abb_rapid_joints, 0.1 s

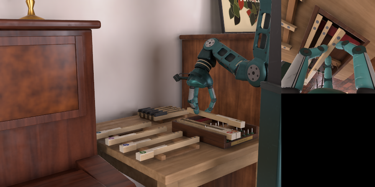R joints -21 2 111 43 -113 96, 330 169 92, 2 1 -100, 53 -85 0, 28, tips 0 -10 153, 25 14 153, -25 14 153. Torso joints 761. Base. Camera -845 481 371, 98 -7 -17, -8 -100 -2
MoveAbsJ [-20.6,1.9,110.7,43.5,-113.1,95.5], vmax, fine, tool0;
g_MoveTo 28.0;
Set_thumb [0.0,-10.0,152.8];
Set_index [24.6,14.2,153.3];
Set_middle [-24.7,14.2,153.2];
Set_torso [760.5];
Set_base [0.0,0.0,0.0];

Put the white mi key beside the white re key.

MoveAbsJ [-21.4,1.6,110.3,42.1,-112.3,95.2], vmax, fine, tool0;
g_MoveTo 13.3;
Set_thumb [0.0,3.3,145.6];
Set_index [18.9,10.4,151.3];
Set_middle [-18.0,10.4,150.9];
Set_base [0.2,0.0,0.0];
